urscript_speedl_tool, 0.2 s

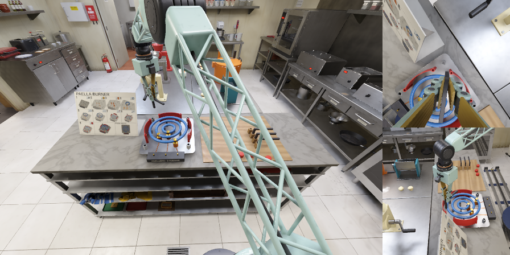R -252 478 838, 1 100 0, 66 -1 75, 11. Camera 726, 0 67 75, 100 0 0

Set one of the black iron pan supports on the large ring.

speedl(in_tool([0.082, -0.058, 0.096, 0.00, 0.00, 0.09]), a=5)
rq_move(255)
